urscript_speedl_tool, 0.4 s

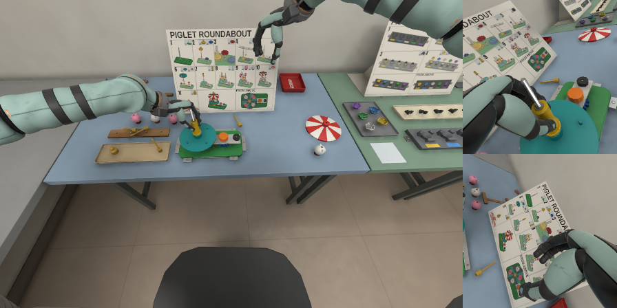R 93 229 465, -1 100 0, -59 0 81, 41, tips 12 12 104, 20 66 105, 5 66 105. L -121 404 375, 35 92 -19, -51 1 -86, 13, tips 13 -25 105, 20 -50 105, 5 -52 105. Base. Head 1 46. Camera 518, 0 84 54, 100 0 0

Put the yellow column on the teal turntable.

speedl(in_tool([0.000, -0.001, 0.000, 0.00, 0.00, 0.00]), a=5) # right
rq_move(123) # right
set_thumb([0.000, 0.000, 0.000]) # right
set_index([0.000, 0.000, 0.000]) # right
set_middle([0.000, 0.000, 0.000]) # right
speedl(in_tool([-0.008, 0.000, 0.018, 0.00, 0.00, 0.00]), a=5) # left
rq_move(255) # left
set_thumb([0.000, -0.006, -0.003]) # left
set_index([-0.001, 0.008, -0.001]) # left
set_middle([0.000, 0.007, -0.001]) # left
set_base([0.000, 0.000, 0.000])
set_head([0.00, 0.00])
